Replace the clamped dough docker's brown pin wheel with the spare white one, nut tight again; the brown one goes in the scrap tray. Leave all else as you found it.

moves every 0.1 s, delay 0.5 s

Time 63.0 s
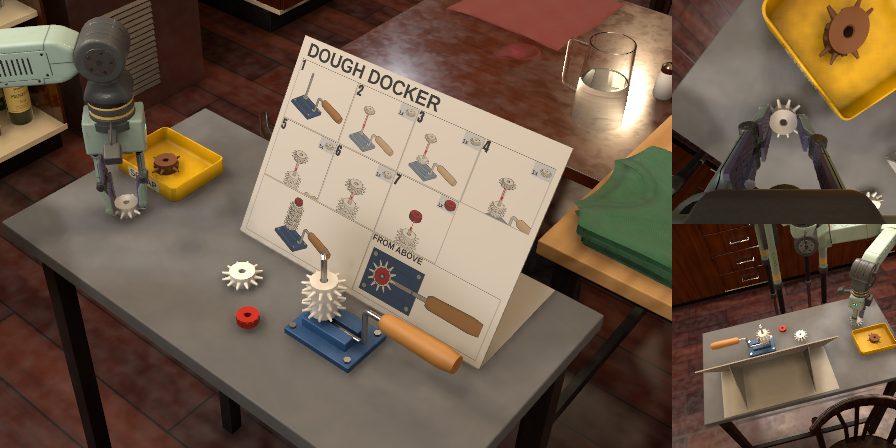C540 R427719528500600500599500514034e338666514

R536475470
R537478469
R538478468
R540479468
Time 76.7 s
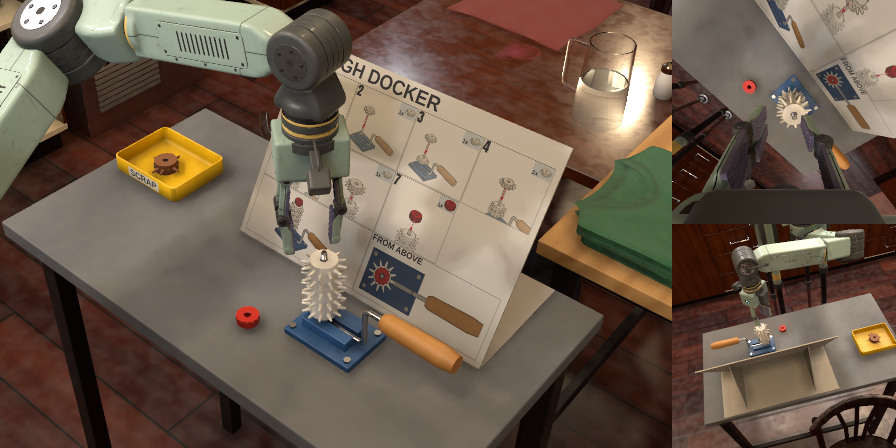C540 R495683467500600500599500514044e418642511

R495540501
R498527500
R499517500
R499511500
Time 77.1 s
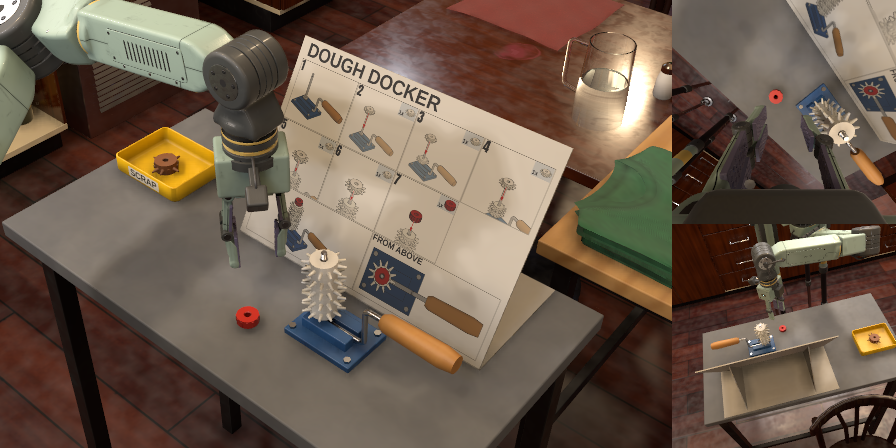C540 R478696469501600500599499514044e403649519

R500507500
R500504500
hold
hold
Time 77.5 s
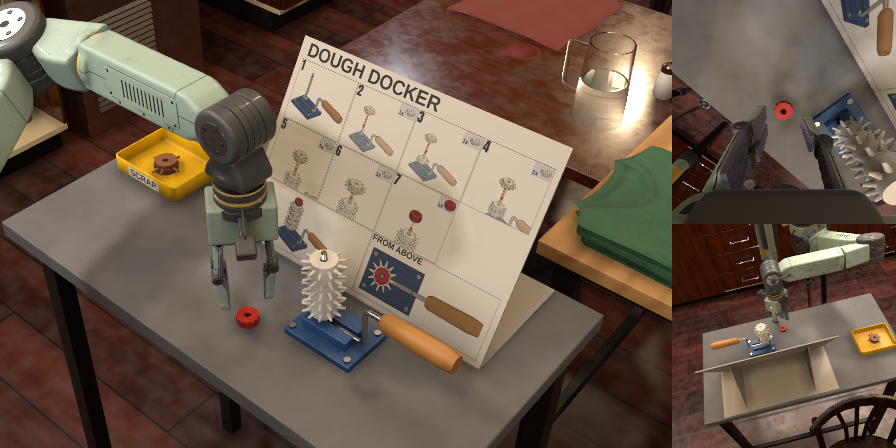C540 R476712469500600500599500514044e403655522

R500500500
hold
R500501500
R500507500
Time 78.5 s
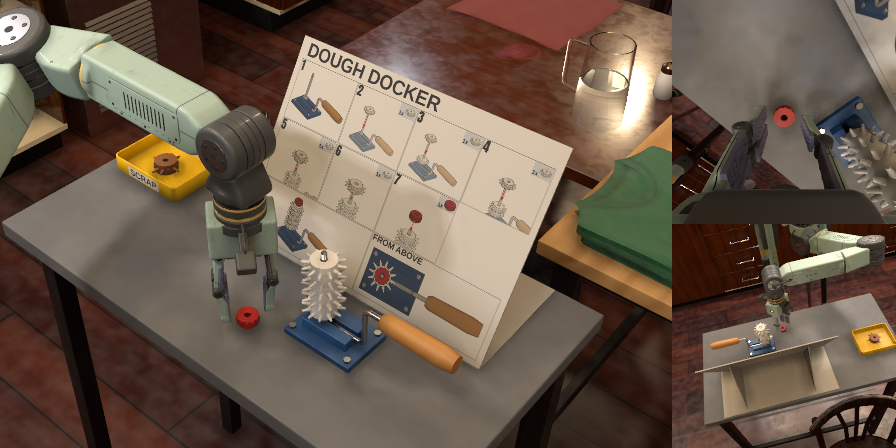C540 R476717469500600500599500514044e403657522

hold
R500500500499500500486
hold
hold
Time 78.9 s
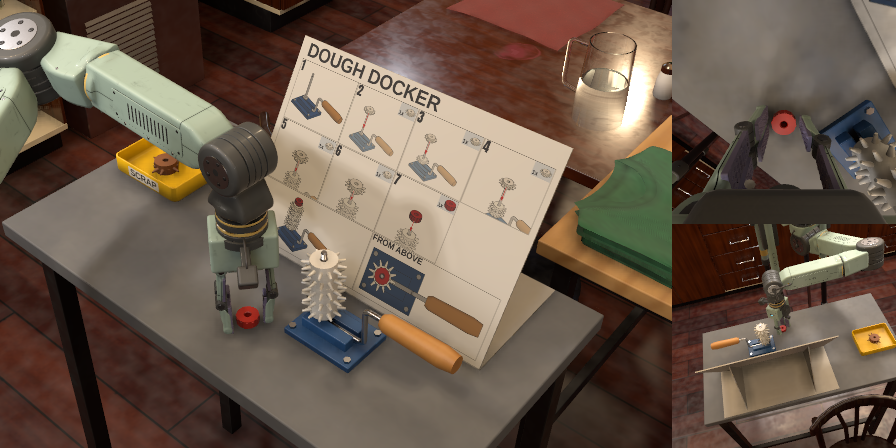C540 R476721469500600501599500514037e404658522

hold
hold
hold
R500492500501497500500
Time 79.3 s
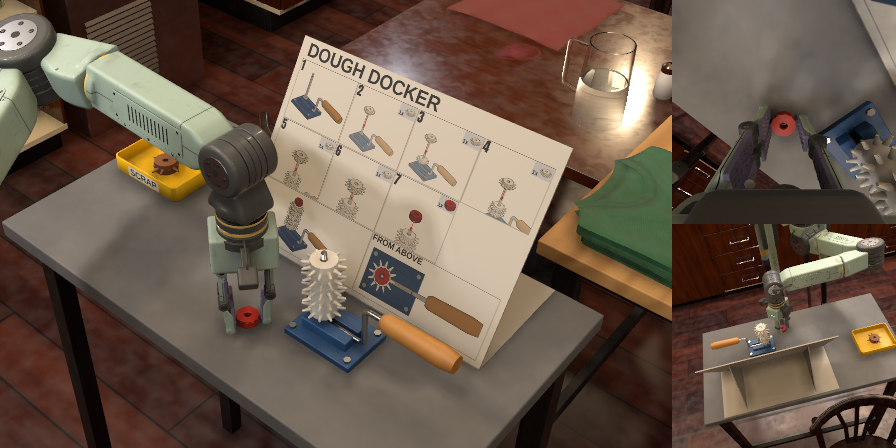C540 R476721469500600500599500514030e404659523

R500484500501494500500
R500474500500489500500
R501468500500485500500
R502464499500483500500
R504463499500482500500e501484494
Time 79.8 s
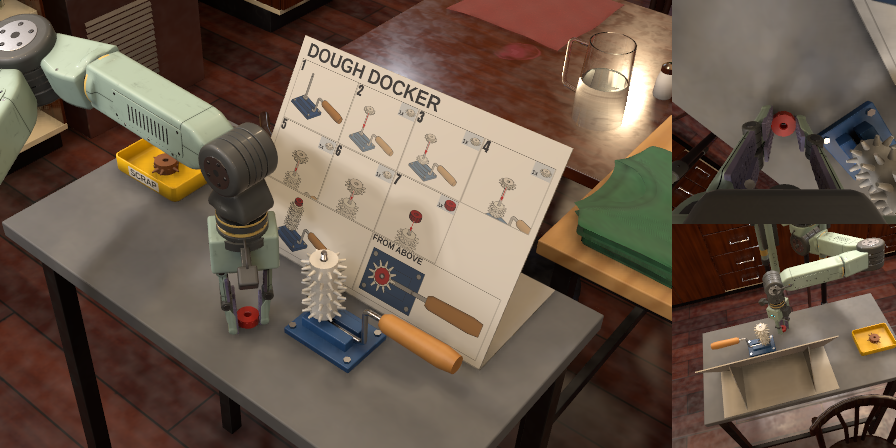C540 R476721469500600500599500515028e403658522

R505464499500482500500e505492496
R507465500500482500500e507490494
R510464499500481500500
R512465499500482500500
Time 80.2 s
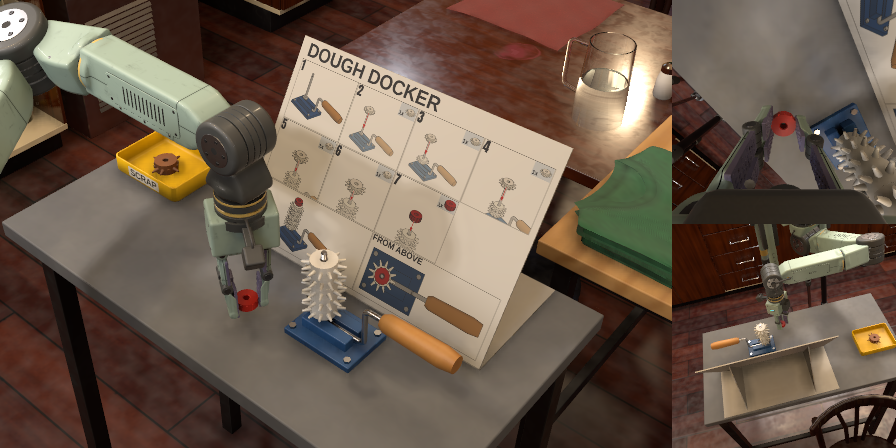C540 R477710469500600501595500532028e402650520

R516468498500482500500e516490490
R520471498500482500500e522495490
R526476498500482500500e524491486
R530482497501482500500e524487483
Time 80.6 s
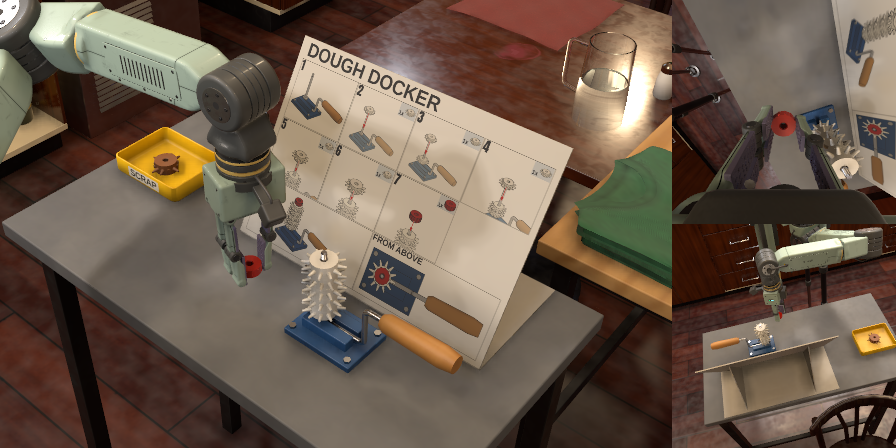C540 R479694469500600500583500555028e405645517

R533494497501482500500e527496485
R532505497500483499500e529509491
R523515499500486499500e520514497
R513517499500489499500
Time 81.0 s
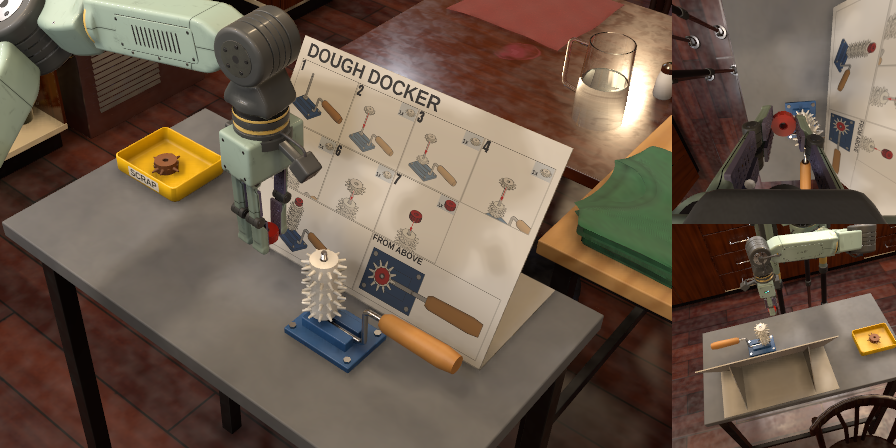C540 R486681468500600500566500575028e412640513

R505515500500493499500
R501510500500496500500
R500508500
R500505500
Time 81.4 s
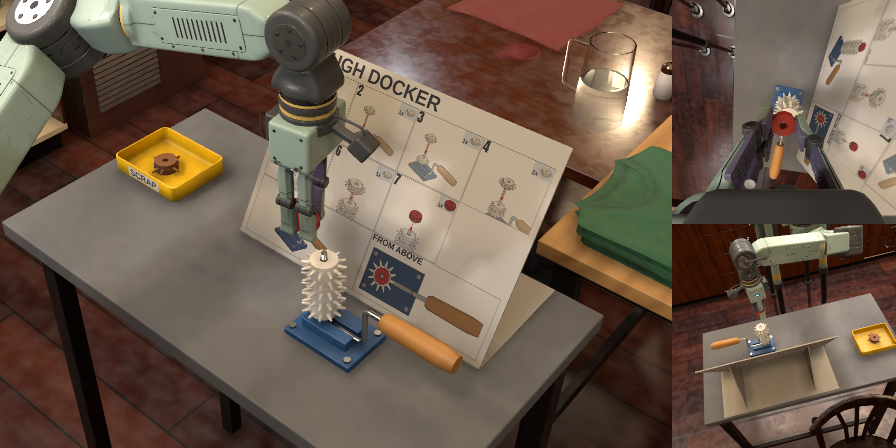C540 R498679467499600500548500588028e421640508

R500502500
hold
hold
R500504500
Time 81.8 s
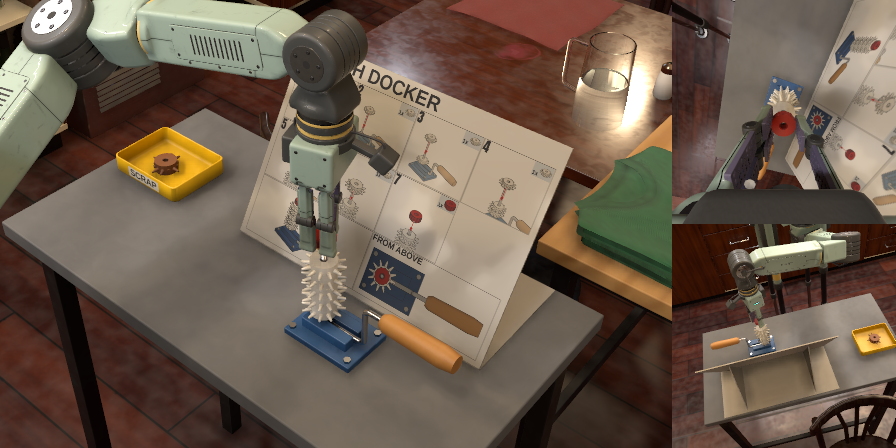C540 R501685467500600500536500593028e424644509

R500507500
R500508500
R500506500
hold
hold
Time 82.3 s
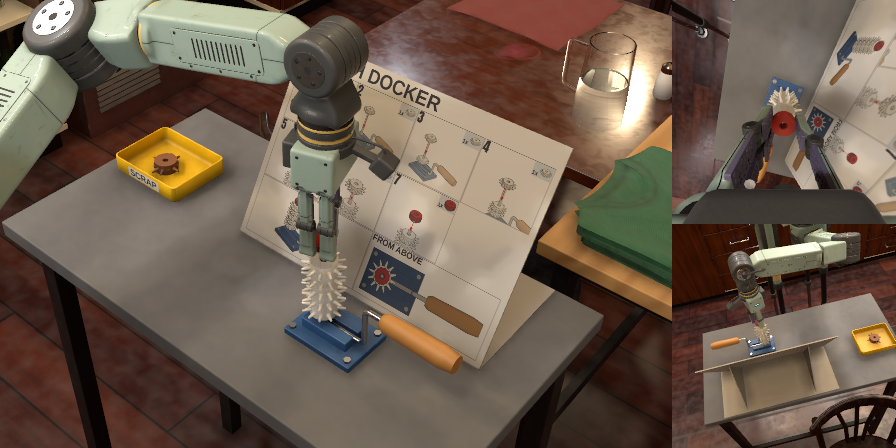C540 R501686467500600500537500593028e424644509

R500501500500521500500
R500501500500541500500
R500501500500550500500
R500501500500552500500
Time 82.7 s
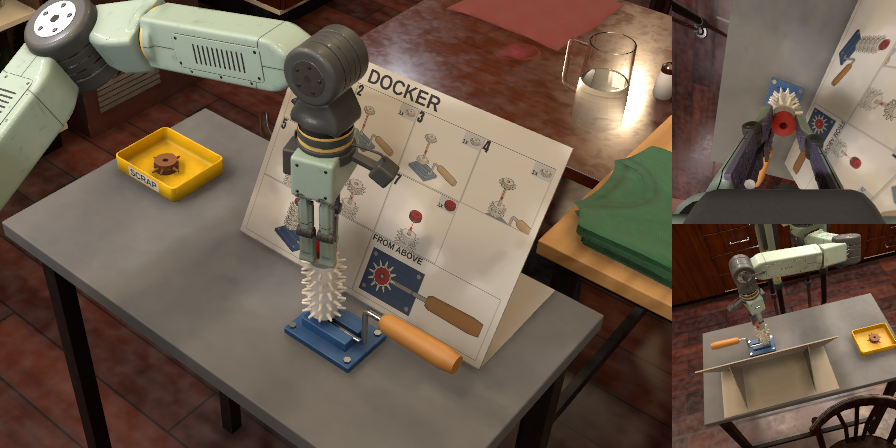C540 R501689467500600500537500593028e424645509

R500501500500552500500
R500501500500552500500e502507502
R500501500500552500500e500501501
R500501500500552500500
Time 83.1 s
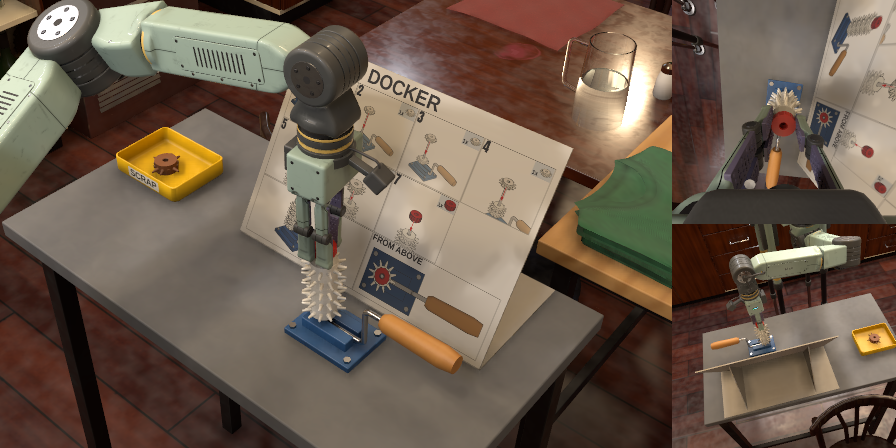C540 R501689467500600500567500574028e425649510

R500501500500551500500e500502501
R500501500500552500500e499499500
R500501500500552500500
R500501500500552500500e499499500
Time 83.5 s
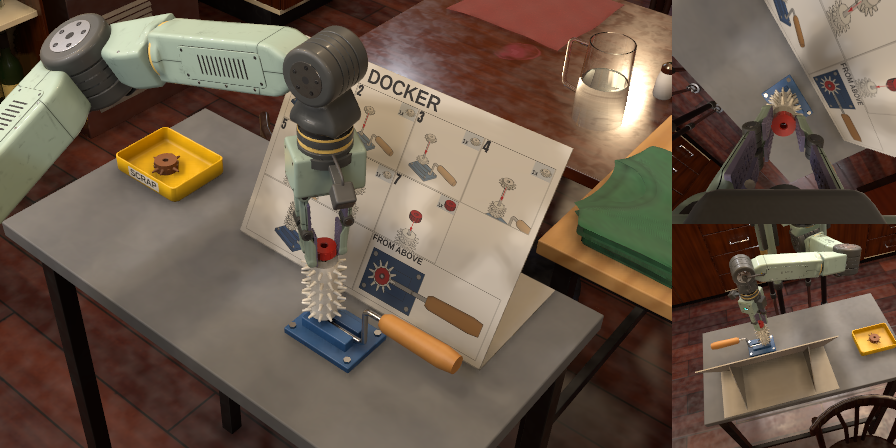C540 R501689467500600500600500508028e427652511

R500501500500552500500e499498500
R500501500500551500500
R500501500500551501500e500498499
R500501500500549500500
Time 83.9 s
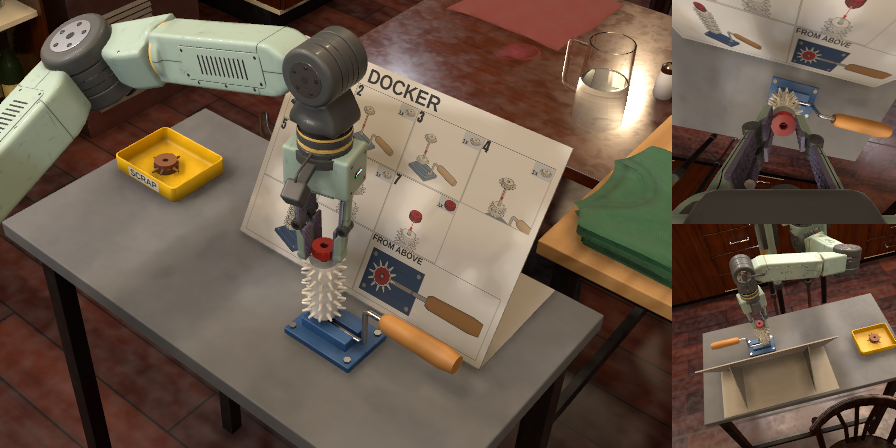C540 R501689467500600500579500439028e427653511

R500501500500531500500
R500501500500512500500
hold
hold
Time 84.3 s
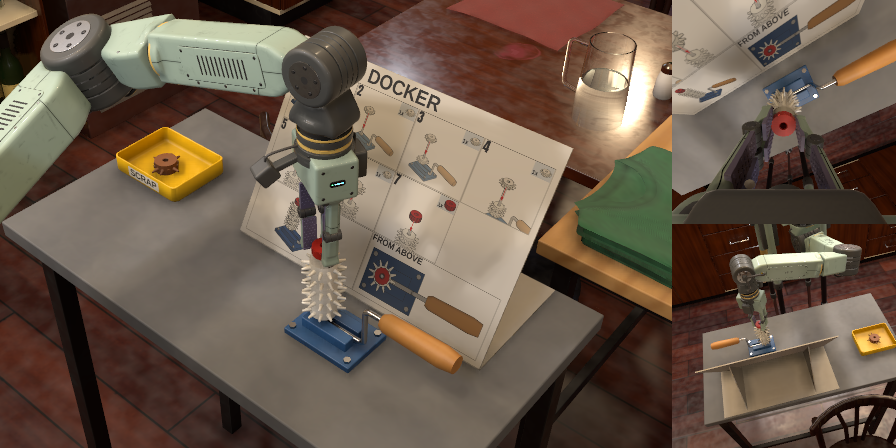C540 R501689466500600500517500402028e427653511

R500501500500499500510
R500501500500499500508
hold
hold
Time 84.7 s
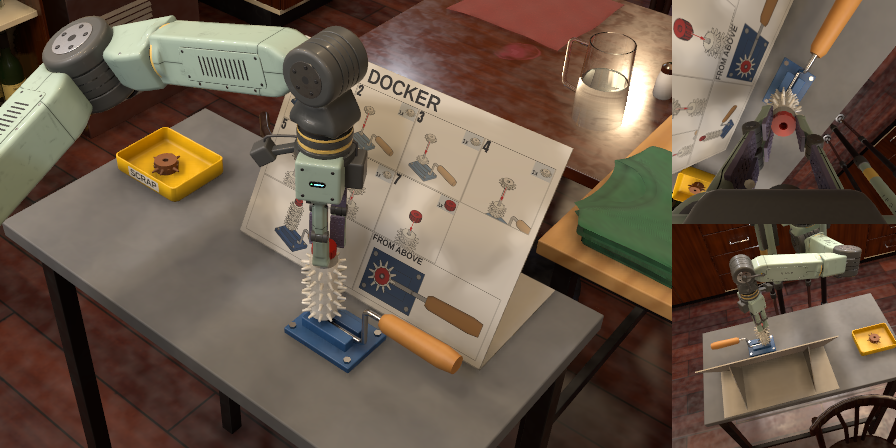C540 R501689466500600500480500402028e427654511

R500500500500496500500
R500500500500478500500
R500500500500458500500e494485497
R500499500500446500500
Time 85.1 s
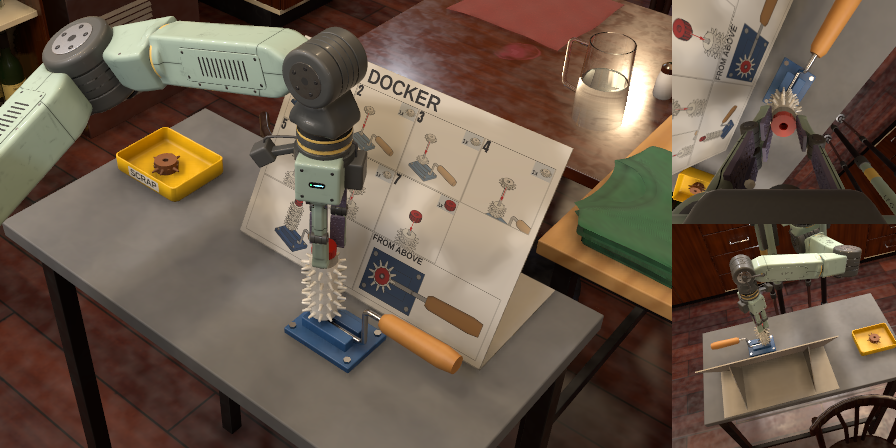C540 R501689467500600500481500402036e427654511

R500499500500443500500
R500500501500444500500
R500500501500444500500
R500499500500444499500e497494499
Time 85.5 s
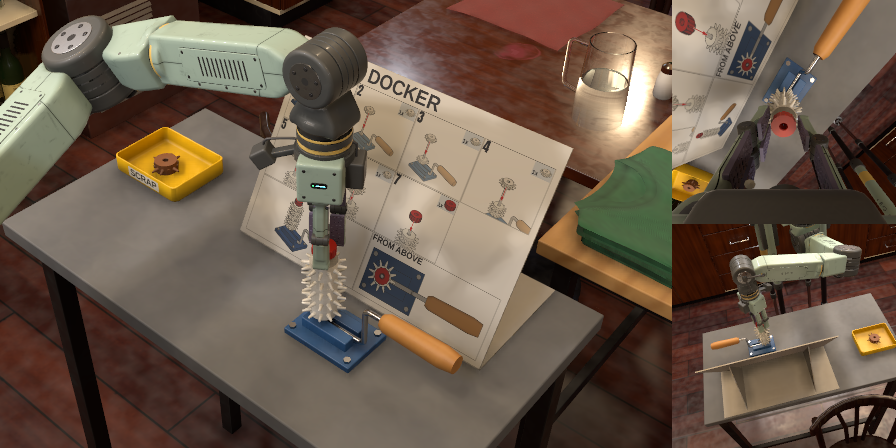C540 R501689466500600500501500400036e426651511

R500500500500445499500e499500501
R500501500499445500500e501504502
R500500500500443500500e500500500
R500499500500444500500e501503501
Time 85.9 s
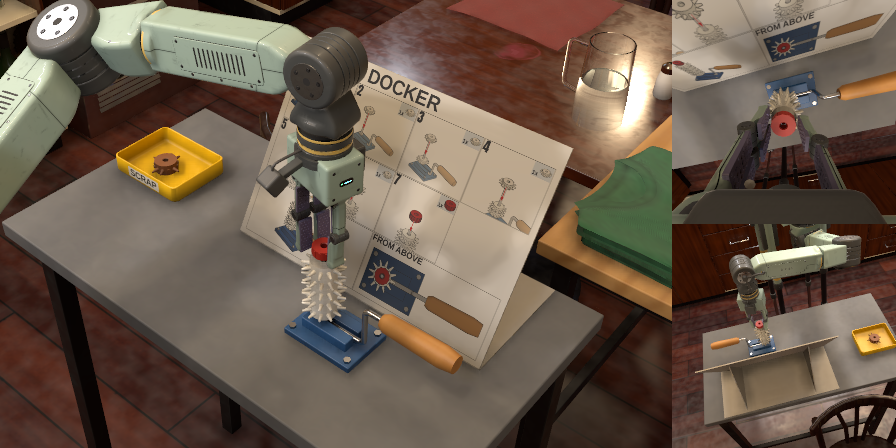C540 R501689467500600500573500431036e423644509

R500500500500445500500
R500500501500445500500e500500500
R500500500500444500500e500499500
R500500500500444500500e502505501
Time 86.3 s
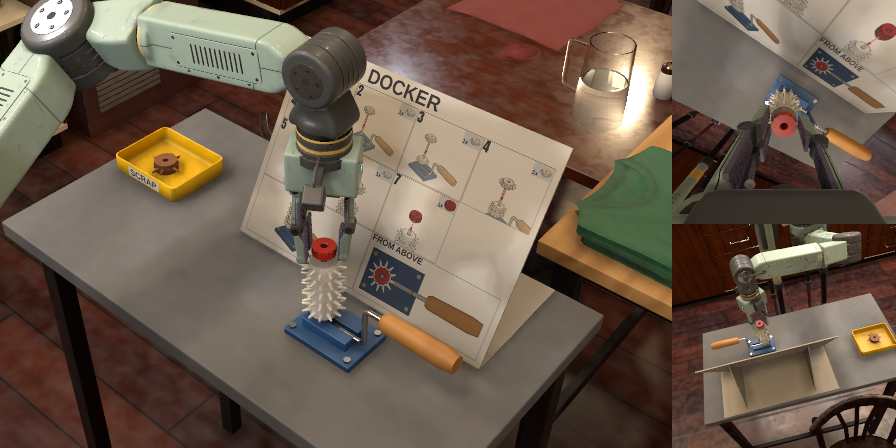C540 R501689467500600500600500505036e423644509

R500500500500443500500
R500500500500445500500e500500500
R500499500500444500500e500499500
R500500500500445500500e502503501
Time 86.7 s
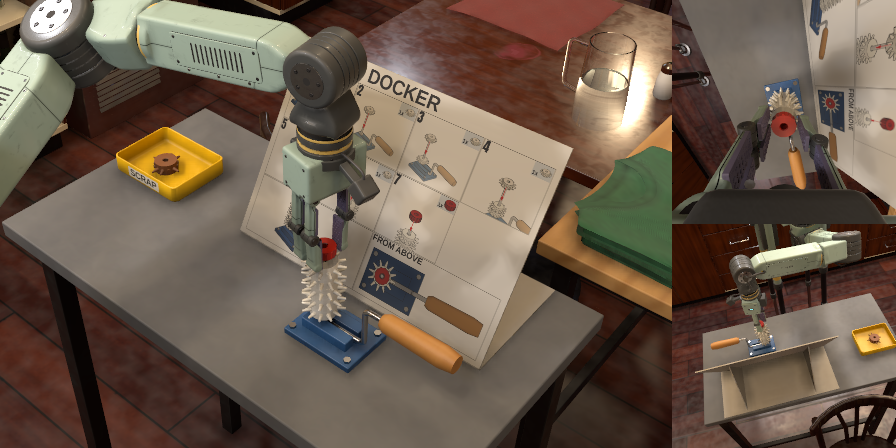C540 R501689467500600500573500568036e423644509

R500500500500443500500e501501500
R500500500500445500500e499498499
R500500500500444500500e500500500
R500500500500445500500e500500500
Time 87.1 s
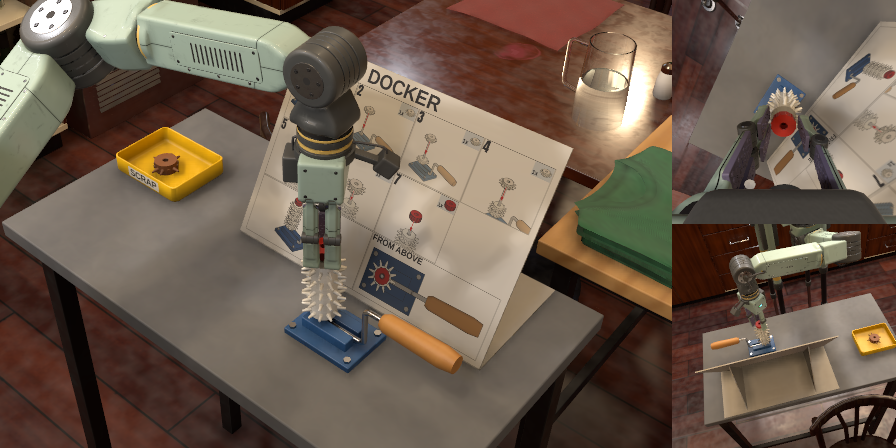C540 R501689467500600500492500600036e423644509

R500500500500445500500e501502501
R499500500500443500500
R500500499500444500500e501500500
R500500500500444500500e501500499
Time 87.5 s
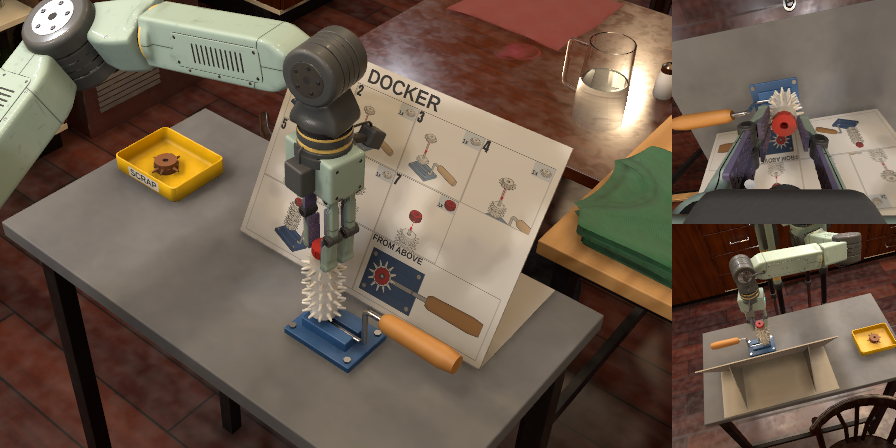C540 R501689467500600500422500563036e423644509

R500500500500448500500
R500500500500467500500
hold
R500500501500498500500
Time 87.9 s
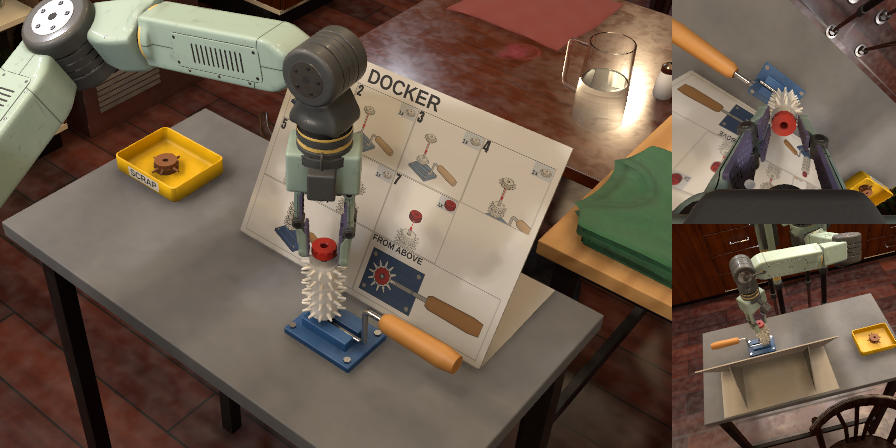C540 R501689467500600500401500487036e423643509

R500500501500500500489
hold
hold
hold
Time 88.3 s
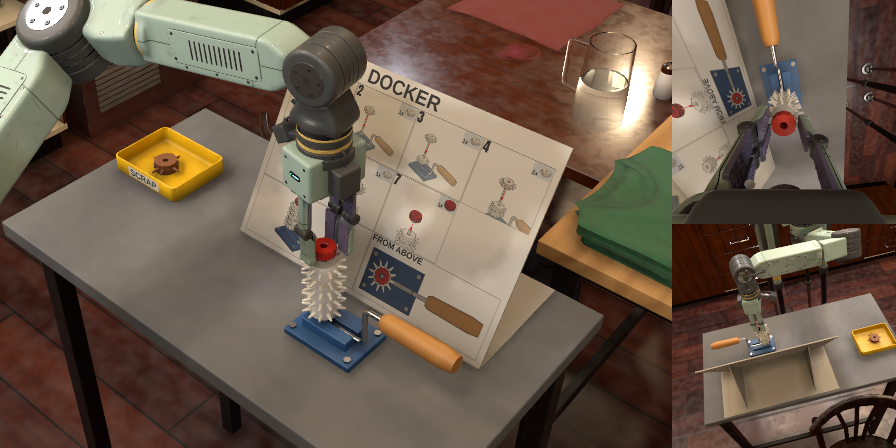C540 R501689466500600500425500434036e422641508

hold
hold
R500500499500522501500
R500500499500545501500
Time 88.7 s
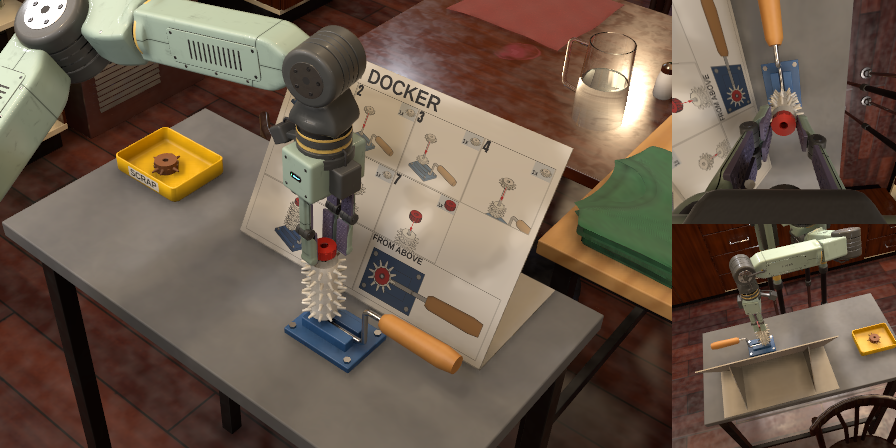C540 R501689467500600500425500434028e422641508

R500500500500556500500e507520507
R500500500499556500500
R500500500499555500500
R500500499500556500500
R500500499500556500500
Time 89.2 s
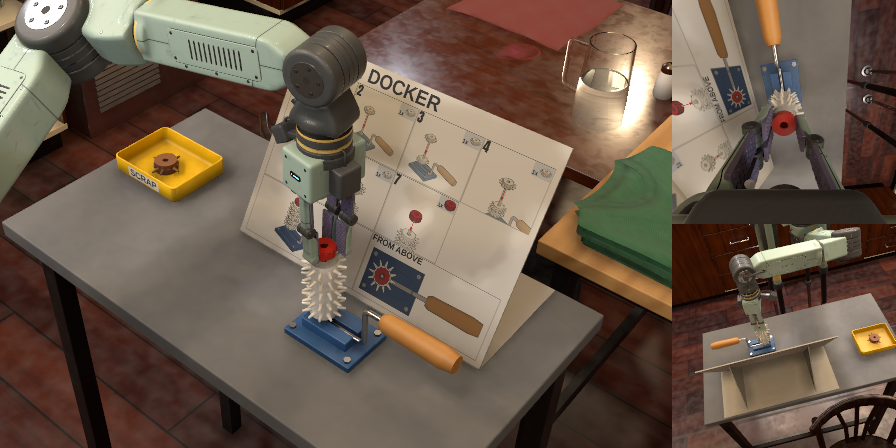C540 R501689467500600500419500442028e422642508

R499500500500555500500e502506501
R499500500500556500500
R500500500500557500500e501503501
R500500500500556501500e499498500
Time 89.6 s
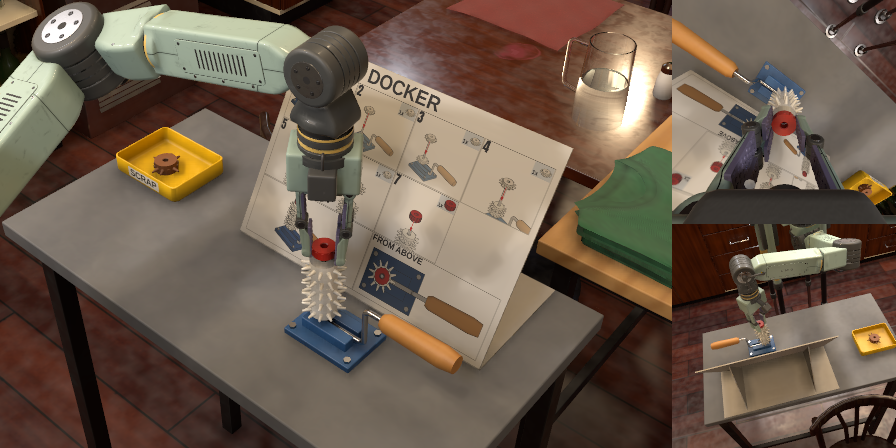C540 R501689467500600500402500518028e425649511

R500500500500555501500
R500500500500556500500e498496499
R500500500500556500500
R500500500500557500500e501501500
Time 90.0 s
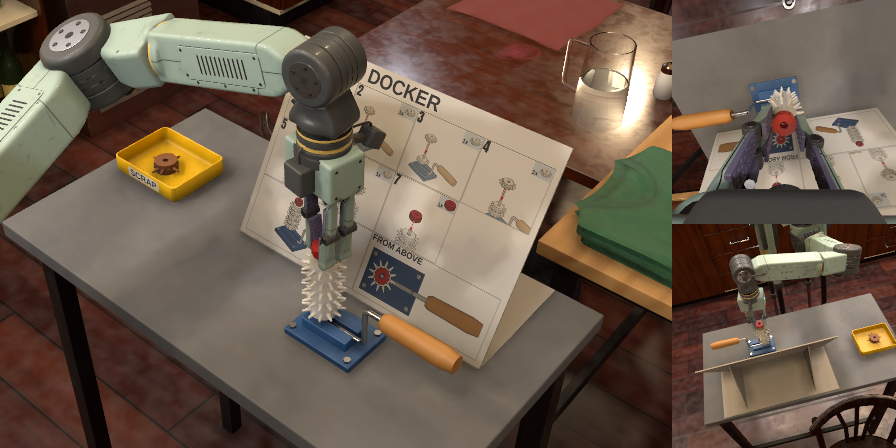C540 R501689467501600501454500589028e427654511

R500500500500556500500e499498500
R500500500500556500500
R500500500500555500500e500500500
R500500500500556500500e500499500
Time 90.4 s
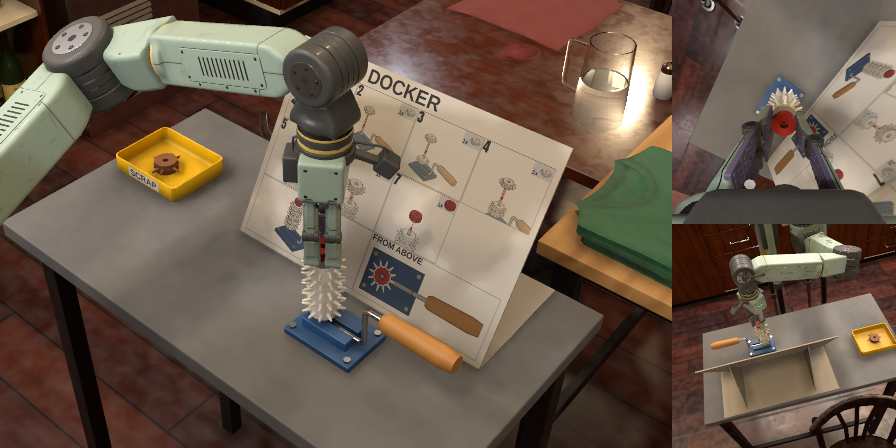C540 R501689467501600500531500595028e427653511

R500500500500556500500e500500500
R500500500500556500500e500497499
R500500500500556500500
R500500500500556500500e500500500
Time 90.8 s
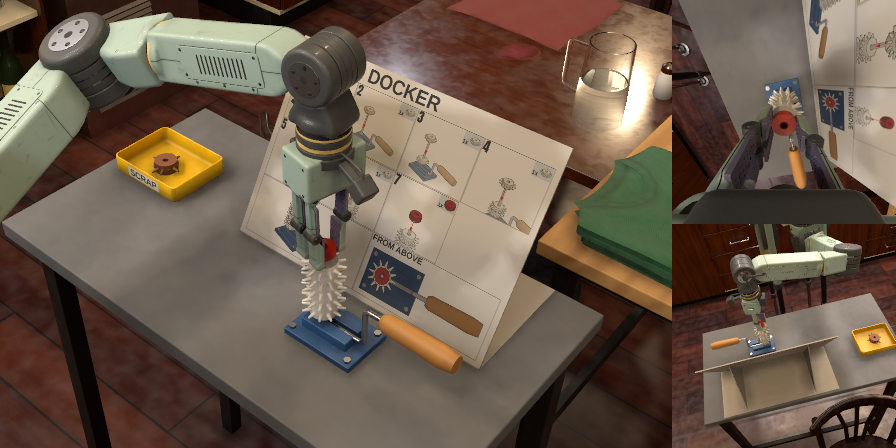C540 R501689467501600500585499552028e427653511

R500500500500557500500e500498499
R500500500500556500500
R500500500500556500500e500500500
R500500500500555500500e500499500
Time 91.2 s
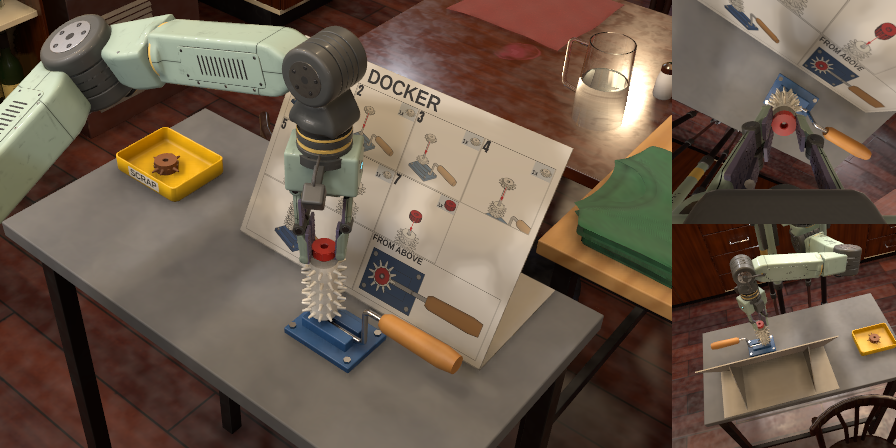C540 R501689467500600499594500465028e427653511

R500500499500552500500
R500500500500534500500
hold
hold
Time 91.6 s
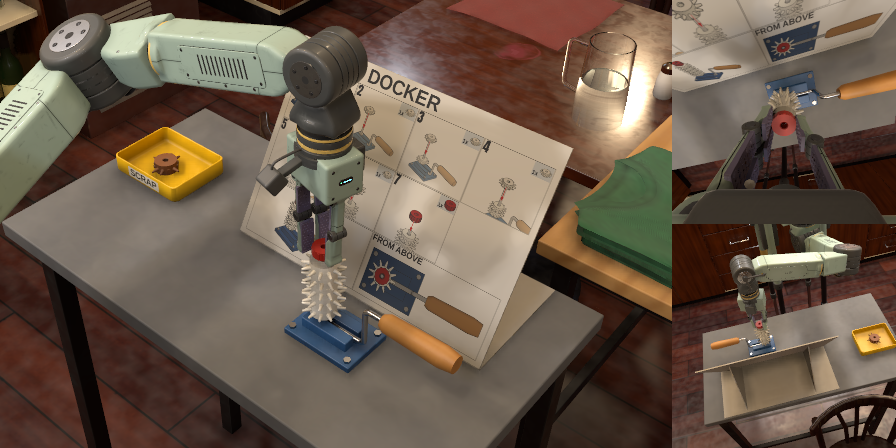C540 R501689467500600500539500408028e427653511

R500500499500500500500
hold
hold
R500500500500500500510
